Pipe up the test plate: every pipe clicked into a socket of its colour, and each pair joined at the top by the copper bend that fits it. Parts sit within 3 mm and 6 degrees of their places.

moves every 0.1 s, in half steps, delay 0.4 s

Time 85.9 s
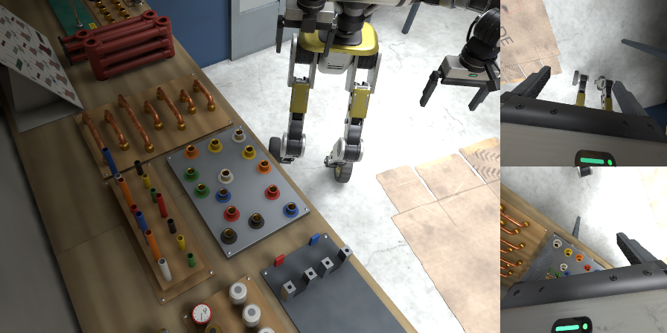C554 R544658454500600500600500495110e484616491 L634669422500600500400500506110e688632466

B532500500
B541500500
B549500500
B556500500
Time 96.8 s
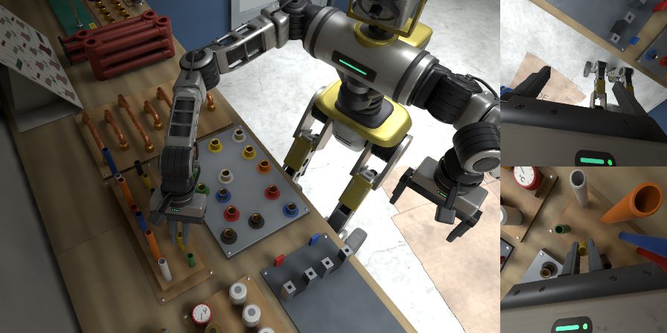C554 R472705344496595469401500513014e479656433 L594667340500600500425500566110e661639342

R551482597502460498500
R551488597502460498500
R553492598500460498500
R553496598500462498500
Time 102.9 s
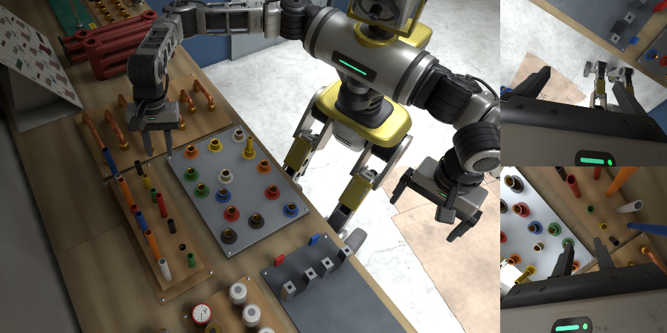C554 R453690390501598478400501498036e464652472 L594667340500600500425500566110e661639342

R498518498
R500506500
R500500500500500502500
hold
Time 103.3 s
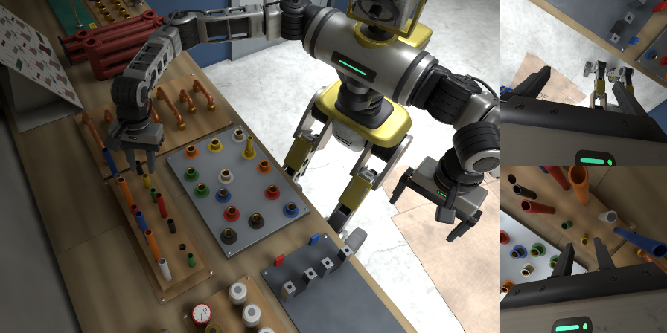C554 R445699386498598480401500512036e465654467 L594667340500600500425500566110e661639342

hold
R500526500
R500550500
R502556500
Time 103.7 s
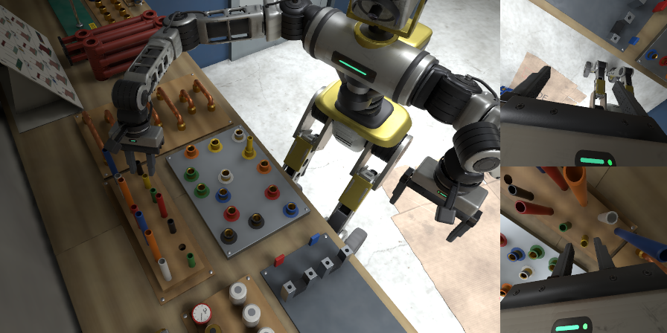C554 R445700386497598479401500513036e465655467 L594667340500600500425500566110e661639342

R502544500
R500524500
R500508500
R500500500
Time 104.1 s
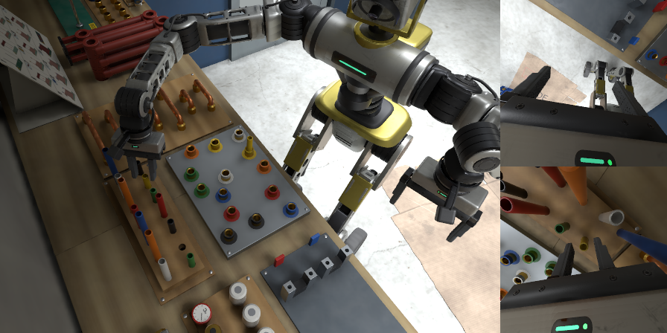C554 R445708386497598479401500513036e465658468 L594667340500600500425500566110e661639342

R500500500500500500464
hold
hold
hold
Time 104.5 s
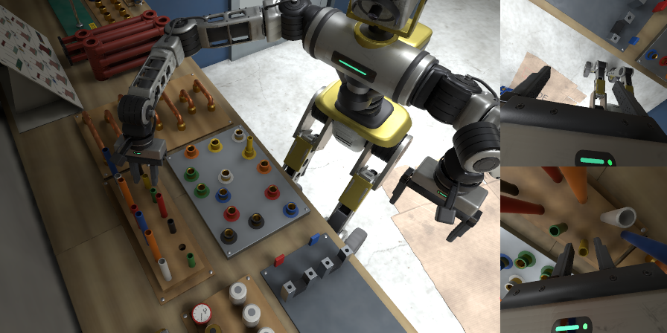C554 R445711386497598479401500513036e465659468 L594667340500600500425500566110e661639342

R500496500
R500474500
R502448500
R507436507
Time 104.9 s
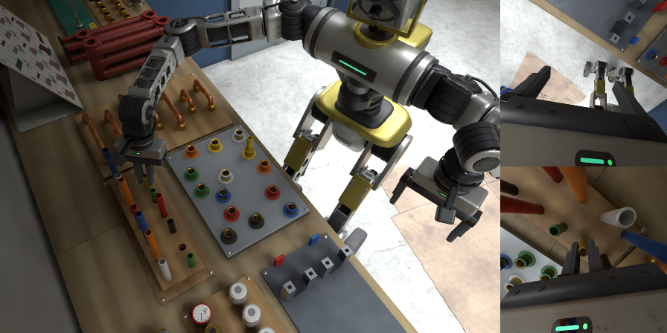C554 R445711387497598479401500513014e465659468 L594667340500600500425500566110e661639342

R518440517
R539450536
R560458554
R573468566
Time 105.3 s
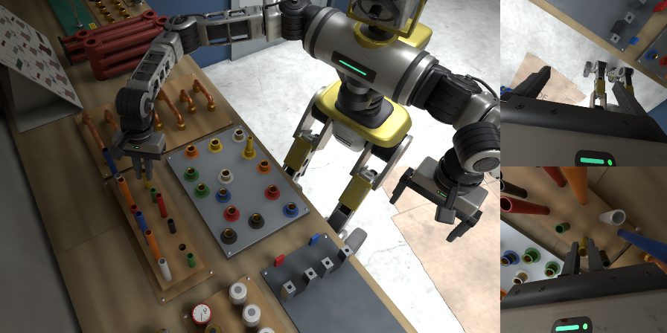C554 R446702387497598479401500513014e465656468 L594667340500600500425500566110e661639342

R576480569
R578490571
R580498573
R582506572
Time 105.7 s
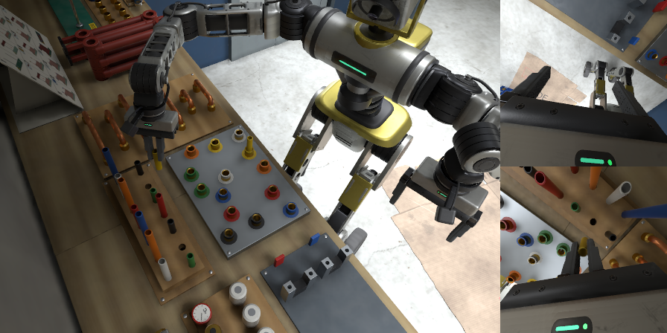C554 R457693397496598479401499513014e464653480 L594667340500600500425500566110e661639342

R578512569
R569522562e513494557
R557532551
R535532532
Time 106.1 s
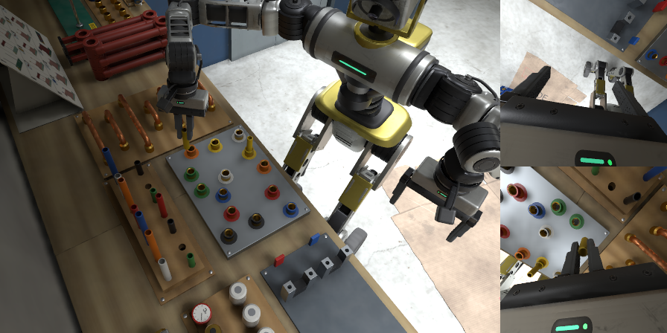C554 R474692412496598479401499513014e465653494 L594667340500600500425500566110e661639342

R518530515
R505518505
hold
R500500500
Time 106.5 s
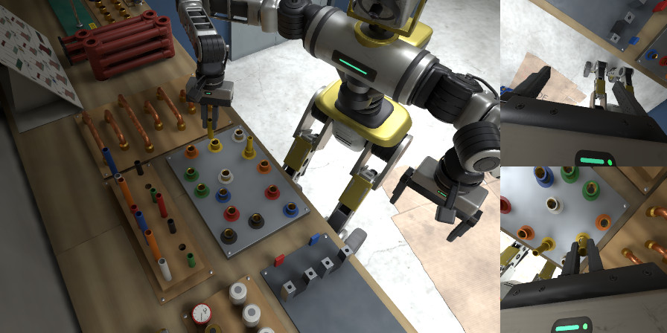C554 R486696422497598479401499513014e468652502 L594667340500600500425500566110e661639342

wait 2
R500508500
R500516500
R500524500
R500528500
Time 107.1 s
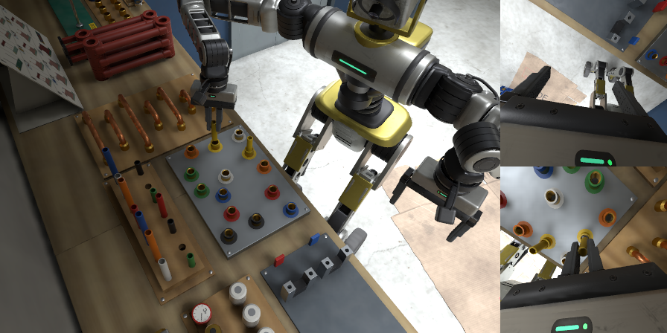C554 R487700424497598479401500513014e468653504 L594667340500600500425500566110e661639342

R500528500
R500528500
R500530500
R500528500
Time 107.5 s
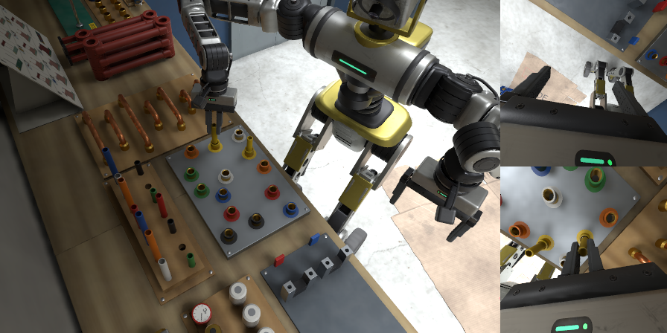C554 R487704424497598479401500513014e468654504 L594667340500600500425500566110e661639342

R500532500
R500538500
R500540500
R500536500
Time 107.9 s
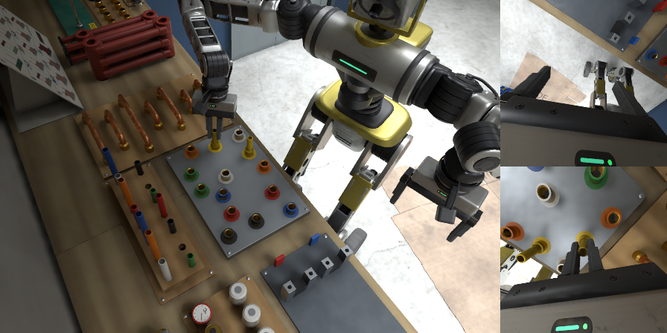C554 R487708424497598479401499513014e469655504 L594666340500600500425500566110e661639342

R500526500
R500514500
R500504500
R500496500
R500494500
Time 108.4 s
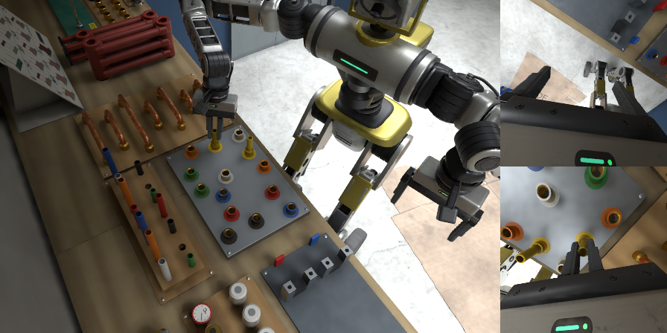C554 R487708424496598479401499513014e469655505 L595667340500600500425500566110e661639342

hold
hold
hold
R500496500500500500522
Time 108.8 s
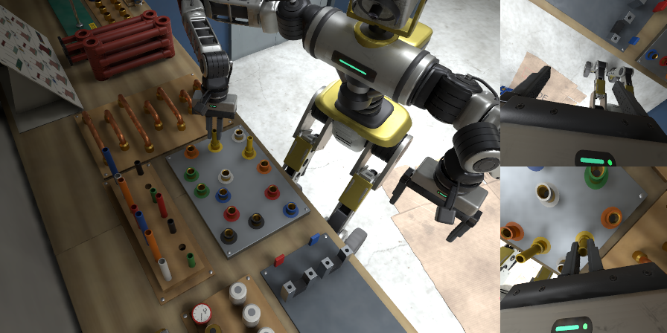C554 R487708424497598479401500513014e469656504 L594667340500600500425500566110e661639342

R500498500
hold
R500496500
R500470500
R498442500500502500500
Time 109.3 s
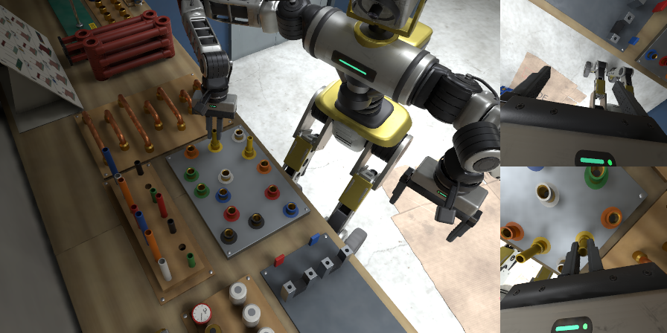C554 R487708423497598479401500513036e469655505 L594666340500600500425500566110e661639342

R489424494500506500500
R474420484498512500500
R446430469496518499500e490478472
R422448457496524501500
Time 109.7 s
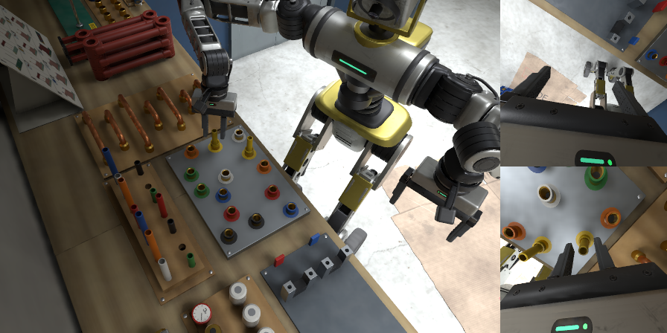C554 R487703423497598479401500513036e468654504 L594667340500600500425500566110e661639342

R409466449496526501500
R404482444496528501500
R400498444495528503500
R399512446495526503500
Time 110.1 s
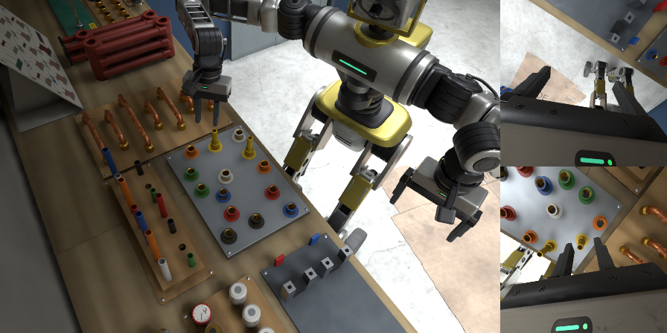C554 R478688419495597477403500523036e467650499 L594667340500600500425500566110e660640342

R403528448493526503500
R410542451493526505500
R427556460495524505500
R450560472497518504500
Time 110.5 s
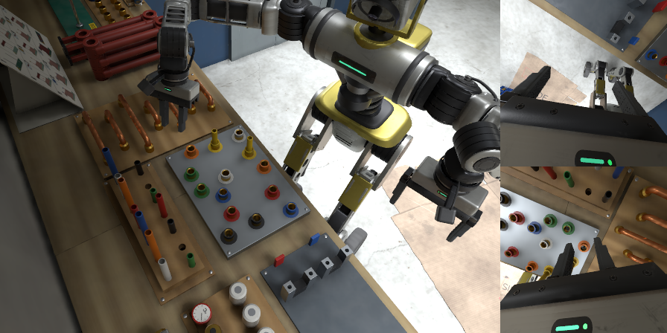C554 R458685407489597476409500542036e464650489 L594666340500600500425500566110e660640342

R472550485498512502500
R489536494
R498520500500502502500
hold
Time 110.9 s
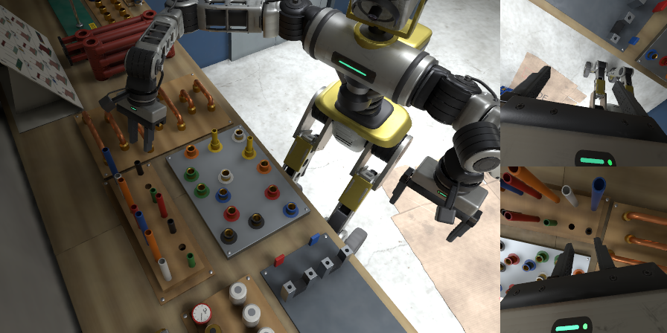C554 R441694398483596476418500558036e464654481 L594667340500600500425500566110e660640342

hold
hold
R498526500
R498552500
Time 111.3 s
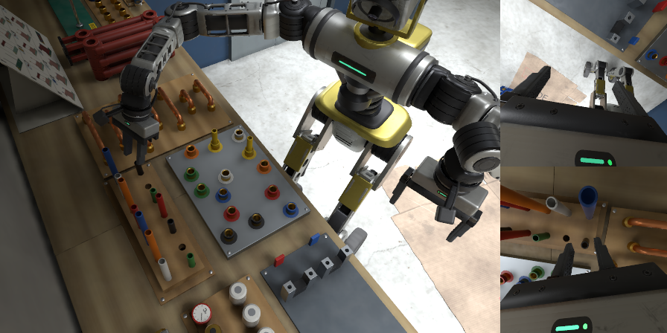C554 R438700397481595476421500561036e464656480 L594667340500600500425500566110e660640342

R500558500
R500544500
R500524500
hold
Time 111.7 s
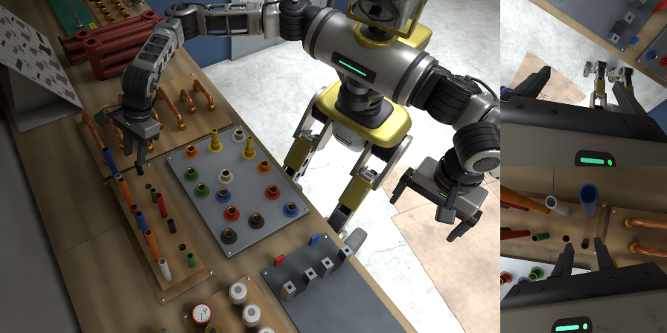C554 R438703397481595476421500561036e464658480 L594667340500600500425500566110e660640342

hold
R502500500500500500464
hold
R500500500
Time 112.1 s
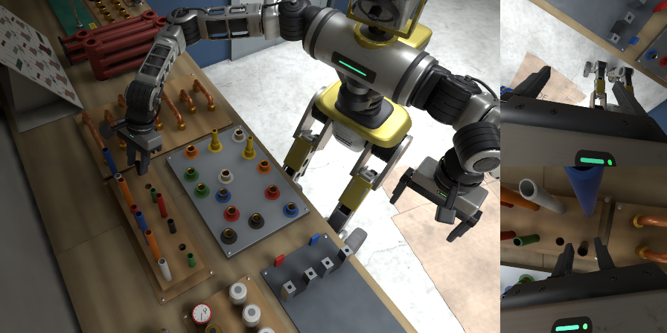C554 R438711397481595476421500561036e464660481 L594667340500600500425500566110e660640342

hold
R500496500
R500472500
R502446498e498472502
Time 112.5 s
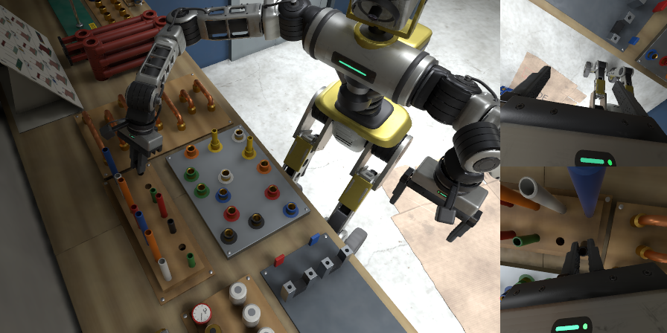C554 R438711397481595476421500561014e464660481 L594667340500600500425500566110e660640342

R511438494e497470493
R526444488
R556456476
R582462466
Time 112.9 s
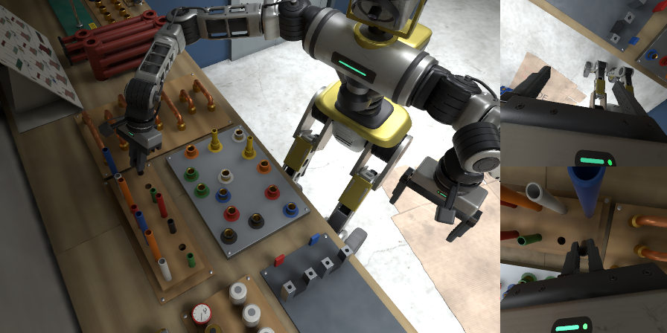C554 R438706397481595476421500561014e464658481 L594666340500600500425500566110e661639342

R598472459
R600480457
R602486457
R602490457
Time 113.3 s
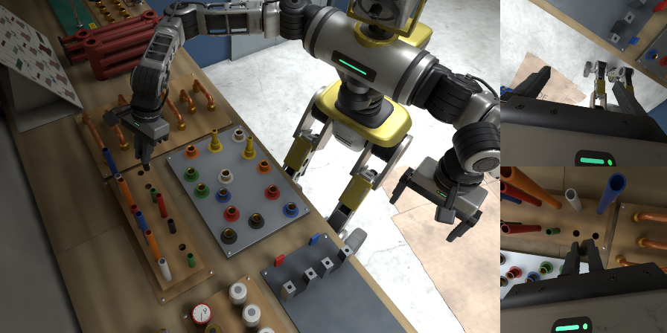C554 R449695392481595476421500561014e464654477 L594667340500600500425500566110e661639342

R602494457
R602496455
R602500455
R602504457
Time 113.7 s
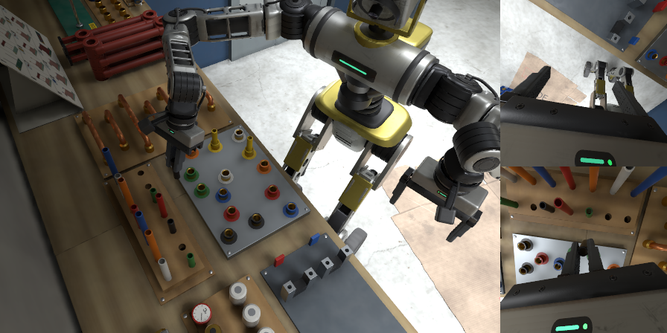C554 R471692383481595476421500561014e465653465 L594667340500600500425500566110e661639342

R602510457
R600514459
R591520462
R578526468
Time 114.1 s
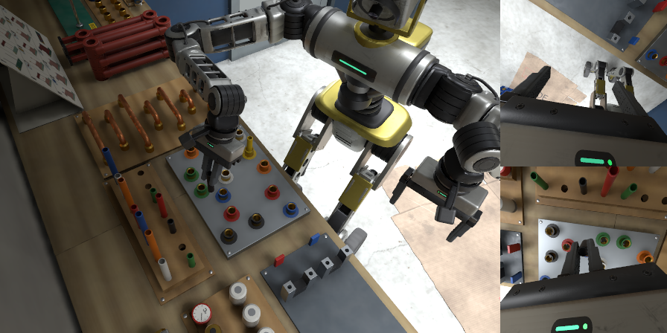C554 R493692373481595476421500561014e470654449 L594667340500600500425500566110e661639342

R552528478
R526526488
R509516495
hold
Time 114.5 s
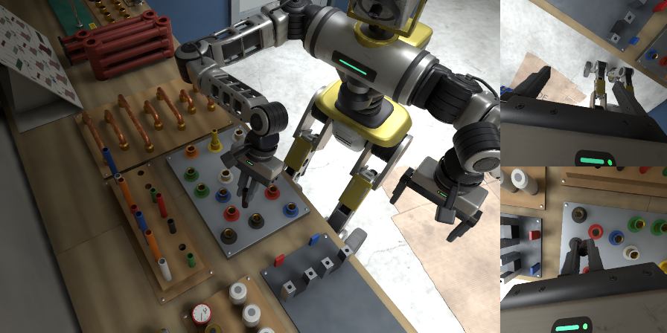C554 R512696365481595476421500561014e478655434 L594667340500600500425500566110e661639342

R500500500
hold
R500502502
R500508502
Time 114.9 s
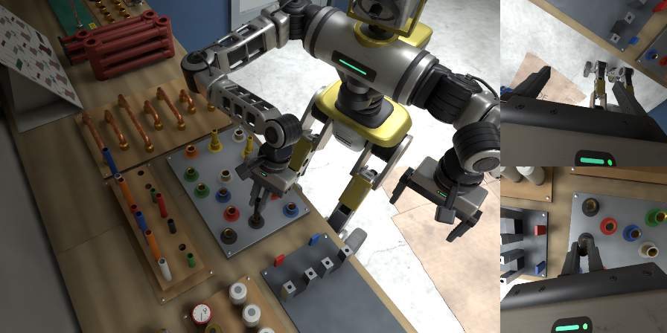C554 R516699363481595476421500561014e481657432 L594667340500600500425500566110e661639342

R498516500
R498524500
R500528500
R502530500
R500532500
